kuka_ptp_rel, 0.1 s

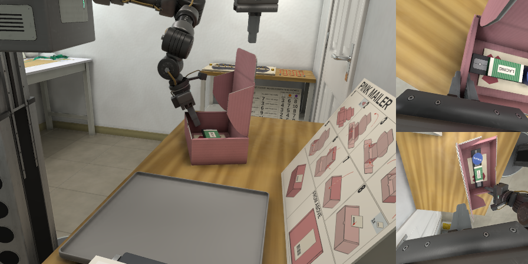R joints 112 -6 -112 57 -71 35 62, 618 13 330, 2 17 -98, -100 -7 -3, 0. L joints 82 10 -119 112 -72 -43 17, 470 116 43, 42 3 -91, 7 -100 0, 9. Torso joints 776. Base. Camera 430 -897 383, 4 94 -35, 100 -4 3

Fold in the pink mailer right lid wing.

R: PTP_REL {A1 0.01, A2 0.26, A3 0.15, A4 0.33, A5 0.01, A6 -0.16, A7 0.07}
L: PTP_REL {A1 0.02, A2 -0.18, A3 0.01, A4 -0.04, A5 -0.17, A6 0.06, A7 0.21}
L: GRIP(0.0)
